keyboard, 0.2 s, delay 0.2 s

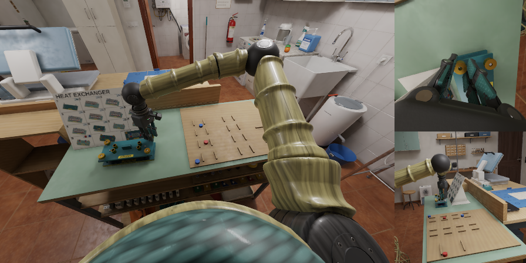R -240 492 456, 1 100 0, -36 0 -93, 24. Base. Head -19 46. Camera 597, 0 71 70, 100 0 0

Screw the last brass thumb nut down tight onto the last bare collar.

> a7 f7 w4 x8
